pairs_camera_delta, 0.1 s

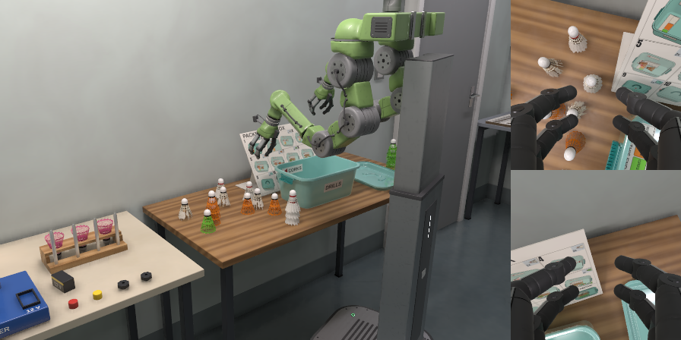R 306 -295 2287, -20 65 73, 92 -13 38, 42, tips 18 -29 146, 18 29 147, -18 29 147, -18 -28 146. L 19 -75 1984, -32 80 51, 63 -23 74, 42, tips 18 29 147, 18 -29 147, -18 -28 146, -18 28 146. Base. Camera 791, -1 -95 -32

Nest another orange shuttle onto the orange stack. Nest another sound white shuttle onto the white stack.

R: position x=-39 y=-8 z=-28 rotation rx=-0.1 ry=-6.1 rz=-2.1 grip=+1 thumb thumb_x=+0 thumb_y=+0 thumb_z=+0 index index_x=+0 index_y=+0 index_z=+0 middle middle_x=+0 middle_y=+0 middle_z=+0 ring ring_x=+0 ring_y=+0 ring_z=+0 | L: position x=+0 y=+0 z=+0 grip=+1 thumb thumb_x=+0 thumb_y=+0 thumb_z=+0 index index_x=+0 index_y=+0 index_z=+0 middle middle_x=+0 middle_y=+0 middle_z=+0 ring ring_x=+0 ring_y=+0 ring_z=+0 | base forward=+0 left=+0 turn_left=+0.0
